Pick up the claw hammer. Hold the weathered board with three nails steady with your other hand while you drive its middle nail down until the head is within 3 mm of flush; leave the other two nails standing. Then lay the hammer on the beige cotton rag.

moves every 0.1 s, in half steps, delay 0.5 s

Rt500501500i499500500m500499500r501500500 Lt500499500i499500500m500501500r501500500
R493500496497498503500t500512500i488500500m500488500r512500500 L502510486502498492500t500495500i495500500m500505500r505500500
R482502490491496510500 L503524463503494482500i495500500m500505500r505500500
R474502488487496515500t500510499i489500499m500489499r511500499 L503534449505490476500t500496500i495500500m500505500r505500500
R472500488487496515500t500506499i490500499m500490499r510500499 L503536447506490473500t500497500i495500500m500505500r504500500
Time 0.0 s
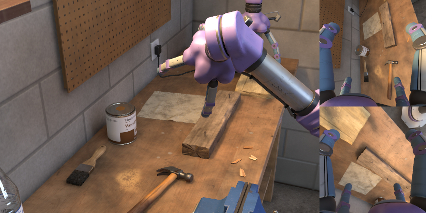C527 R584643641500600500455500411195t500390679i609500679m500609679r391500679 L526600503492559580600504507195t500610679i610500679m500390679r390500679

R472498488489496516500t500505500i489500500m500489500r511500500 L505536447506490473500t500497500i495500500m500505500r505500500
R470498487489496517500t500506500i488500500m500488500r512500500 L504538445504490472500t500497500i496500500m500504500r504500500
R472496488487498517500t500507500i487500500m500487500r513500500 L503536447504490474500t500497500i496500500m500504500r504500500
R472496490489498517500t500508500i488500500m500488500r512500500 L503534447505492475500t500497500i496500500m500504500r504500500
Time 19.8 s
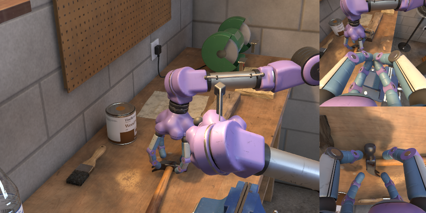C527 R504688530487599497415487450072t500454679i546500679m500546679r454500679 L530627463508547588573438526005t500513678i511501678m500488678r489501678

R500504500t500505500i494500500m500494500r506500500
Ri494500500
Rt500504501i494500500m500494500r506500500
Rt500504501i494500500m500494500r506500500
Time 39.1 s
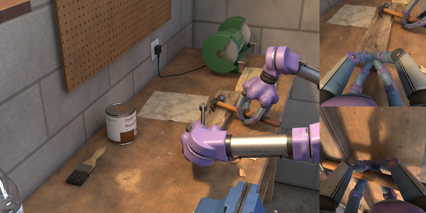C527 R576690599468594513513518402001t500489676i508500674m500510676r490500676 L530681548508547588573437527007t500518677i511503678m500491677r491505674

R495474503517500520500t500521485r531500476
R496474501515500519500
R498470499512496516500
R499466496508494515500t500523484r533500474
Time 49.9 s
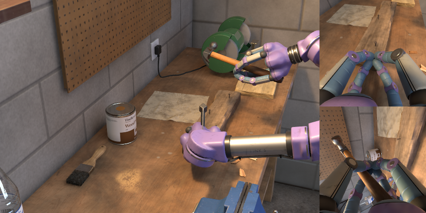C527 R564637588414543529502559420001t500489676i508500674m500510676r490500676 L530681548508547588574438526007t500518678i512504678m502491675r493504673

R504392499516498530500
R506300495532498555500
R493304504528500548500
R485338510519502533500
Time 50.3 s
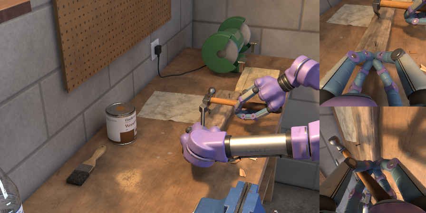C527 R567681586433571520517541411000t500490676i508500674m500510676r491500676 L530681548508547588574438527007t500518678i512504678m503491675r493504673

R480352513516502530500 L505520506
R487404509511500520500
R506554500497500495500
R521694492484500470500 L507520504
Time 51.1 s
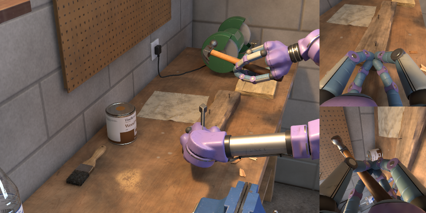C527 R564637588415543529502559419001t500489676i508500674m500510676r490500676 L530681548508547588573438527007t500519678i512504678m503492675r493505673

R506324495527500550500 L507518504
R498296501530500553500
R488324511524500538500 Lm496496502
R480352513518502530500
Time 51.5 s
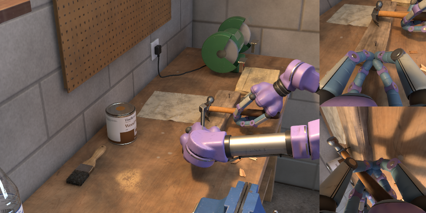C527 R567687586437575518519538409001t500489676i508500674m500510676r491500676 L530681548508547588573438527007t500519678i512504678m503492674r493505673

R480366511515502527500 L505520504
R499488502503500505500
R519646493488500478500
R521736492475500457500 L507520504
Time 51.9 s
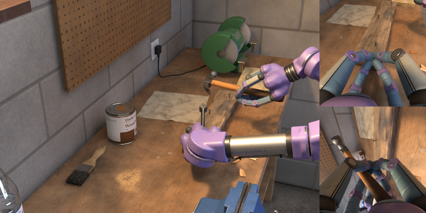C527 R567655586420553526508554416001t500490676i508500674m500510676r490500676 L530681548508547588574438527008t500519678i513504677m503491675r493505672

R507742496468500445500
R498702506468500445500
R499538504493500488500 Li498499499
R504366499522498538500
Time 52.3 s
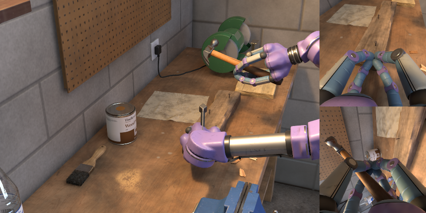C527 R564638587415543530502559419000t500489676i508500674m500510676r491500676 L530681547508547588574438526008t500519678i513504677m503491674r493505672

R508320494529498550500 L507518504
R503390503519500533500m500466473
R501468504
R499494502
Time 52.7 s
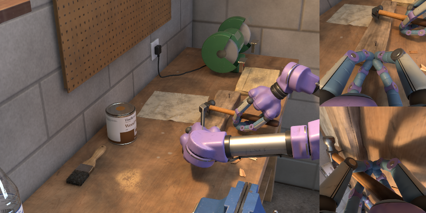C527 R567689586438577517520536409001t500489676i508500674m500510676r491500676 L530681548508547588573438527007t500519678i513504677m503492674r493505672

hold
L507520504
R499496502
hold
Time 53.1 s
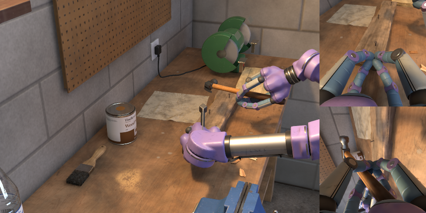C527 R568662586422556526510552415001t500489676i508500674m500510676r490501676 L530681548508547588574438527008t500519678i513505677m503491674r493505672

R499496502503500505500
hold
hold
hold
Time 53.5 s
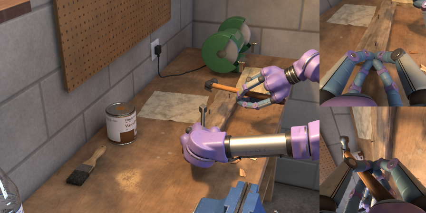C527 R568662586421556526509552415001t500489676i508500674m500510676r490501676 L530681548508547588573438527008t500519678i513505677m503491674r494505672

hold
hold
hold
hold
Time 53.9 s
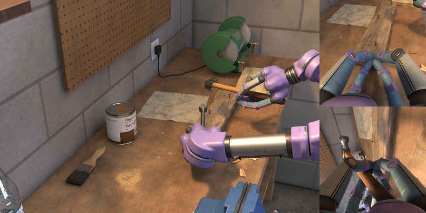C527 R568662586421555526509552415001t500489676i508500674m500510676r490501676 L530681548508547588573438527008t500519678i513505677m503491674r494505672

hold
hold
hold
hold
hold
hold
hold
hold
hold
hold
hold
hold
hold
Rt500522485
hold
hold
hold
Ri472500478
Rm500467474
Rt500521485r532499475
hold
hold
hold
hold
hold
hold
hold
hold
hold
hold
hold
hold
hold
hold
hold
hold
Li497498499
hold
hold
hold
hold
hold
hold
Rr532498475
hold
Lt500498499
hold
Li498498499
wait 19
R491440503507500512500
R481378507512500522500
R478350510515500525500
R483382509513502520500
R499520502500502500500 Li498499499
R519672491487500475500
R518746495474500453500
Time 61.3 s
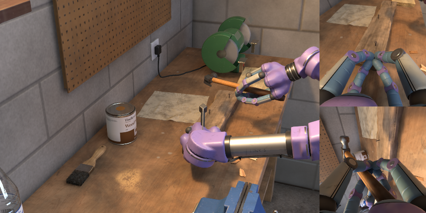C527 R566653586418551527506555417001t500489676i508500674m500510676r490501676 L530681548508547588573438527008t500519678i513504678m503491674r494505672

R504742499465500442500
R496676505472500452500
R501502502500500500500 L505520504
R506344495527498543500r532501475
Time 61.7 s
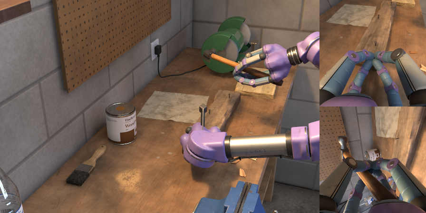C527 R565645587417547529504557418001t500489676i508500674m500510676r490501676 L530681548508547588573438527008t500519678i513504678m503491674r494505672

R502294499530500553500 L507518504i498498499
R491316508525500543500
R483348514518500532500
R482354511515502527500
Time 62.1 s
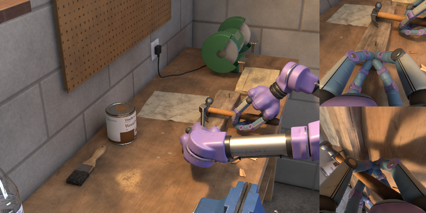C527 R566687586437576518519537409001t500489676i508500674m500509676r491500676 L530682548508547588573438527007t500519678i513505678m503492674r494505672

R494458505505502510500
R512620493490500485500
R521728494478500460500
R509748497470500445500
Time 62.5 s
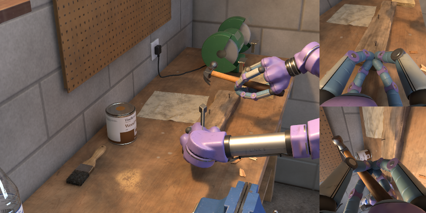C527 R565648587417549528506556418001t500489676i508500674m500510676r490501676 L530681548508547588573438527008t500519678i513505678m503491674r494505672

R497724503468500440500
R498574506487500480500
R505392497516498530500r531500475
R508296494532498555500m500468475 Lm495495503
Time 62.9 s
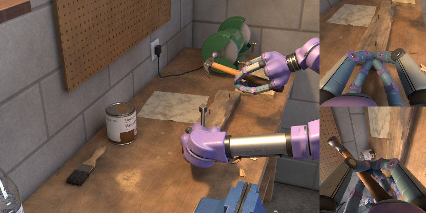C527 R566654587419552527507555416001t500489676i508500674m500510676r491500676 L530681548508547588574438527008t500519678i513505678m503491674r494505672

R494302505528500548500
R486338511519502535500
R481354513517502528500
R488404507511500520500 L507520504
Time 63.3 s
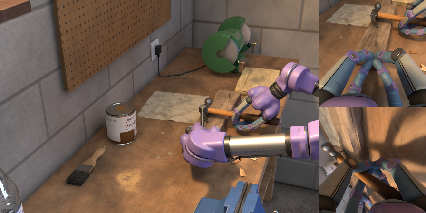C527 R566683586434572519518540410001t500489676i508500674m500510676r490501676 L530681548508547588573438527008t500519678i513505678m503492674r494505672

R505554497497500495500
R519694491482500470500
R514746494471500450500
R501740502466500440500
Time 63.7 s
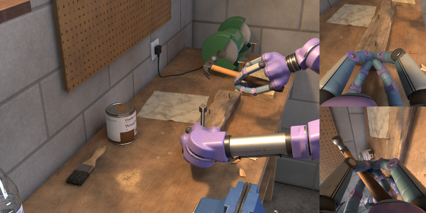C527 R565644587416546529504557418001t500489676i508500674m500510676r490501676 L530681548508547588574438527008t500519678i513505678m503491674r494505672

R496646505478500460500
R501460502507500511500
R507322496529500550500
R499294502530500553500m500467474r532499475
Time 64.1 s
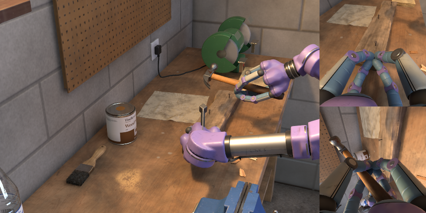C527 R566662586422557525510551415001t500489676i508500674m500510676r491500676 L530681548508547588574438527008t500519678i513505678m503491674r494505672

R489324509524500538500
R481348513516502530500
R485364510513502527500 Lt500497499
R499488502503500505500
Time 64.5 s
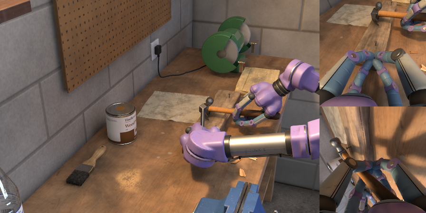C527 R567677586430568521516544412001t500489676i508500674m500510676r490501676 L530682548508547588574438527008t500519678i513505678m503492674r494505672

R517648492490500478500
R517738492475500457500
R505744497466500444500
R498704506468500445500
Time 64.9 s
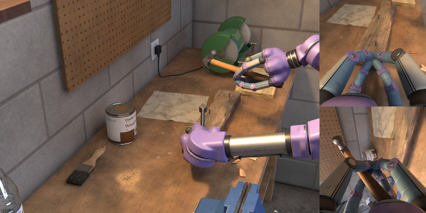C527 R564639587415544530502559419001t500489676i508500674m500510676r490501676 L530682548508547588574438527008t500519678i513505678m503492674r494505672

R501536504495500490500
R504364499522498538500
R508320494529498550500
R502390501519502533500
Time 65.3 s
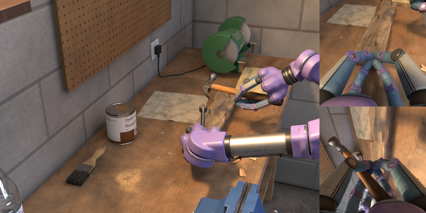C527 R566670586426563524513548413001t500489676i508500674m500510676r491500676 L530681548508547588574438527007t500519678i513505678m503492674r494505672

R501468504t500522485
hold
Lr491492505
hold
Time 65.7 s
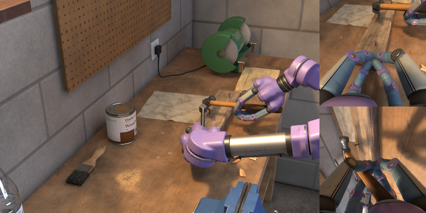C527 R567669586425563523513548413001t500489676i508500674m500510676r490501676 L530681548508547588574438527007t500518678i513505678m503491674r494504672

hold
Rt500521485m500468475
Ri473500479 Lm496495503
hold
hold
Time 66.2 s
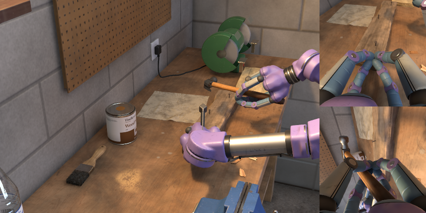C527 R567661586421555527508553415001t500489676i508500674m500510677r490501676 L530681548508547588574438527007t500518678i513505678m503491674r494505672

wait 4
Li498499499
Rr532500476
hold
hold
Lm496494503
Lr491493505
hold
hold
Lm496494503
hold
hold
Lr490493505
hold
hold
Lr490493505
Lm496494503
Li498498499
hold
R498480501503498505500
R490428505508498515500
R485378508514500523500
R483354509515500525500
R488402507509500517500
R504554499495500494500 L505518504
R517694491484502470500r532500475
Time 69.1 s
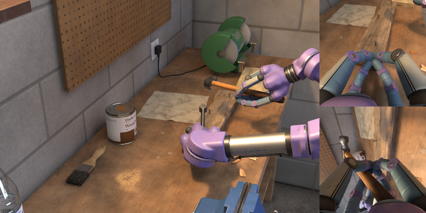C527 R566658586420554527508553416001t500489676i508500674m500510677r490501676 L530682548508547588574438526008t500518678i513504678m504491674r494504671

R514748496473500450500
R500740500466500440500
R498646508476500460500
R504462501507500511500r531499476
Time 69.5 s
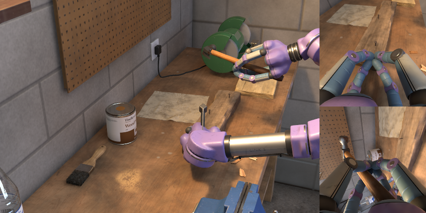C527 R563636587414542529502559419001t500489676i508500674m500510677r490501676 L530682548508547588574438526008t500518678i513504678m504491674r494504671

R507322496529500550500 L508518502
R500294500530500553500
R491322508522500538500
R484350512516500530500 L505520504
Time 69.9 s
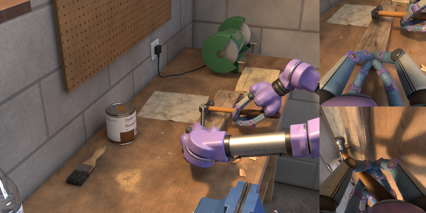C527 R566686586437575518519538409001t500489676i508500674m500510676r491500676 L530682548508547588574438527008t500518678i513504678m504491673r494505671

R485366510515502527500
R499488504503502505500
R514646494488500478500 Li497498499
R516738494475500457500
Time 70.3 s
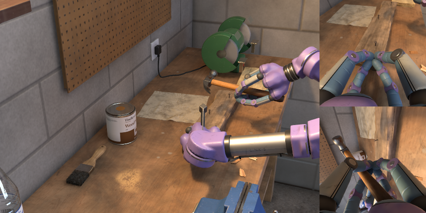C527 R566655586419553527508554416001t500489676i508500674m500510677r491501676 L530681548508547588574438526008t500518678i513504678m504491674r494504671

R505744497468500445500 Lt500497499
R497704503470500445500
R499538504495500490500
R505366497522498538500 L508520502
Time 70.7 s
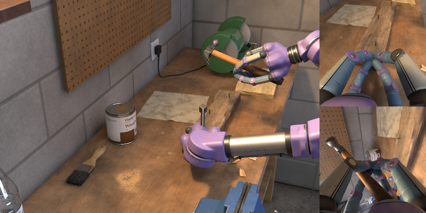C527 R564642587416546529503558419001t500489676i508500674m500510676r491500676 L530682548508547588574438526008t500518678i513504678m504491674r494504671

R506292495530498553500
R494306507526500545500
R486340511519502533500
R482354511517502528500 L505520504
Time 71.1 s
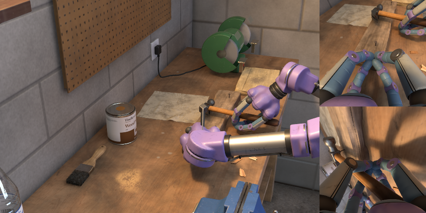C527 R566689587438576518519537409001t500489676i508500674m500510676r491500676 L530682548508547588574438527007t500518679i512504678m504491673r494505671

R492430506508500515500
R509588497493500489500
R517712491479500465500
R510746495470500447500
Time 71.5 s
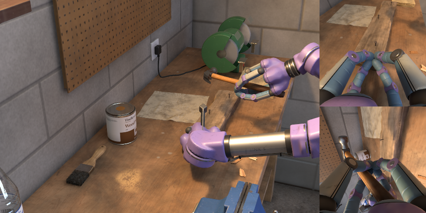C527 R565650587418550528506556417001t500489676i508500674m500510677r490501676 L530681548508547588574438526008t500518679i512504678m504491674r494504671

R499736504466500440500
R498610506484500470500
R504424501513500520500
R506304495530498553500 L508518502
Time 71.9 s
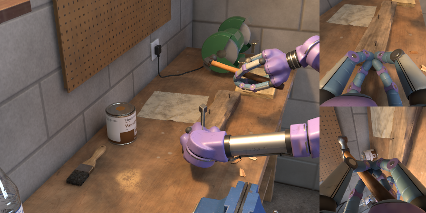C527 R565651587418551528506555417001t500489676i508500674m500510677r490501676 L530681548508547588574438527008t500518679i512504678m504491674r494504671

R499300504529500550500
R489332509520502537500
R482352511516502530500 Lt500497498
R487380509514500523500
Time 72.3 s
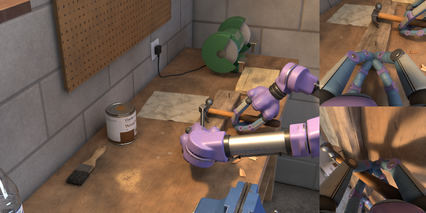C527 R566685586435574519519539410001t500489676i508500674m500510677r491501676 L530682548508547588574438527008t500518679i512504678m504491673r494504671

R502520501500500500500
R517672492485500475500
R515746492474500453500 L508520502
R504742499468500440500
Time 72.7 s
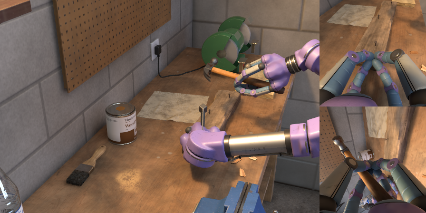C527 R564645587417547529504557418001t500489676i508500674m500510677r491501676 L530681548508547588574438526008t500518679i512504678m504491674r494504671

R496678505472500452500
R501500504500500500500
R507344496525500543500 L508520502
R510330495526500547500
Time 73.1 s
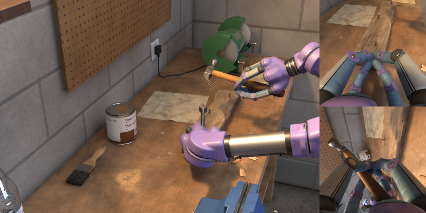C527 R566659586421555526509553415001t500489676i508500674m500510677r491501676 L530681548508547588574438526008t500518678i512504678m504491674r494504671

R503408503517500528500 Li498499498
Lt500496499
hold
Rm500467474 L508518502
